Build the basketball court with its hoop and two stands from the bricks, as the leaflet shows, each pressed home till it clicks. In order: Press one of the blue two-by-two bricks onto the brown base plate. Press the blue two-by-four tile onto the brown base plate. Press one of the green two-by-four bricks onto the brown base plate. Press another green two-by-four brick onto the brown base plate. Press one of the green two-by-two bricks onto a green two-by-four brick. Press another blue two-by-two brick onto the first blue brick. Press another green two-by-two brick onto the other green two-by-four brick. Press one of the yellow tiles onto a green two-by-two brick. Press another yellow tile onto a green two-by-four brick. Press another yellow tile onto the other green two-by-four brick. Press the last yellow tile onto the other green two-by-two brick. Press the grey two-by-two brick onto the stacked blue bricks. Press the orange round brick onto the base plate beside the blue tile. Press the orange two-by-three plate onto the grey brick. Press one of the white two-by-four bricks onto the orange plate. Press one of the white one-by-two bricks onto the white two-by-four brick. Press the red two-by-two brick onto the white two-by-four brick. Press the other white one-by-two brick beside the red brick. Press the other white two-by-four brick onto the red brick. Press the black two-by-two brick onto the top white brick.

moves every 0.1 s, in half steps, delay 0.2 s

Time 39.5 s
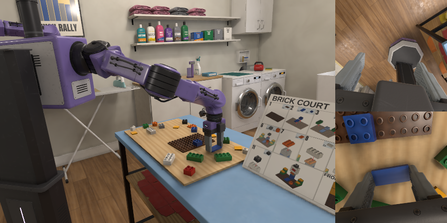C515 R544603469500600500581500559063e494518408 L332515582500600500597500475094e275457521

R448426555500582500500
R444432555500592500500
R444440557500596500500
R446444555500598500500
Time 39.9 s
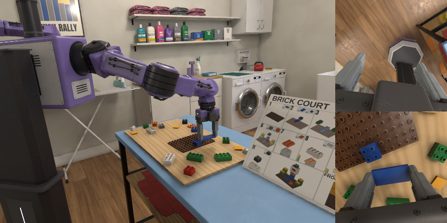C515 R536591477500600500598500522063e493518407 L332516582500600500597500475094e275457521

R446452557500598502500e506520517
R444464557500598502500e509524523
R444498555500598502500e507532527
R450536550500596500500e504538530
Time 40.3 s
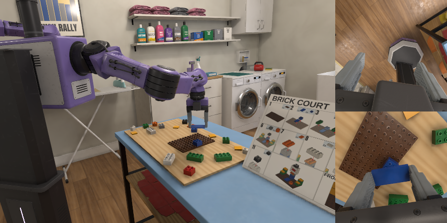C515 R527582486500600500594500465063e494521409 L332515582500600500597500475094e275457521

R462576539500590500500
R475598525500578500500
R488594514502552500500
R495576507
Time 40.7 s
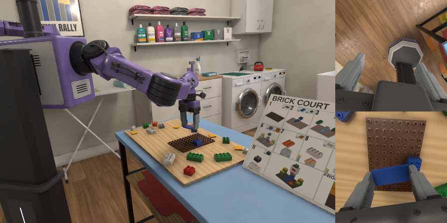C515 R519591494500600499562499422063e494528415 L332515582500600500597500475094e275457521

R498546502
hold
hold
hold
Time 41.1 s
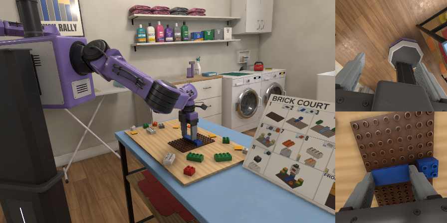C515 R519601495500600500553500415063e493532416 L332515582500600500597500475094e275457521

hold
R502506500
R502510502
R500510500
R498506498
R500502496
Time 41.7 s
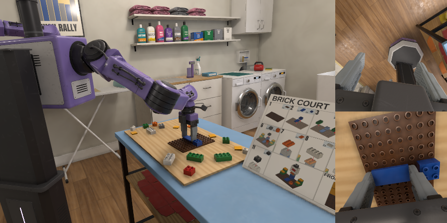C515 R519603495500600500553500415063e493532416 L332515582500600500597500475094e275457521

R502500496
R504500500
R502500504
R500506502
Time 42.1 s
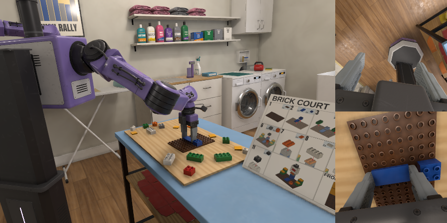C515 R519603494500600500553500415063e492533416 L332516582500600500597500475094e275457521

R498510500
R498514498
R498520498
R498524498
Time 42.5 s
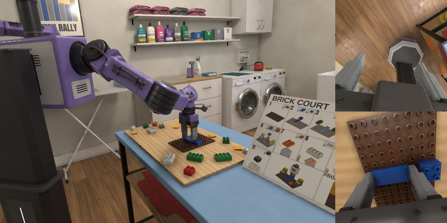C515 R519603495500600500553500415063e492533416 L332515582500600500597500475094e275457521

R498526498
R498514498
R498502498
R498500498
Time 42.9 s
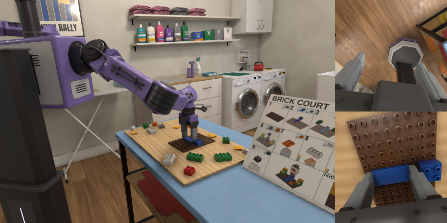C515 R519604495501600501553500415063e493533417 L332515582500600500597500475094e275457521

hold
hold
hold
hold
